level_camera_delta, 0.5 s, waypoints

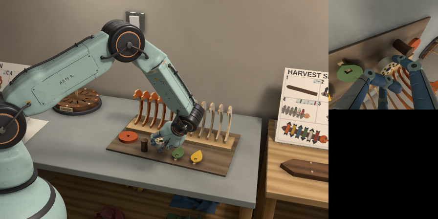R 20 788 1266, -33 76 56, -39 -65 65, 46, tips 0 28 102, 29 14 151, -29 15 151. Base. Camera 831, 1 45 89, 100 -3 0

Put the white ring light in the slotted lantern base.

R371396593502477495485t500500500i493499499m507499499 B500500500
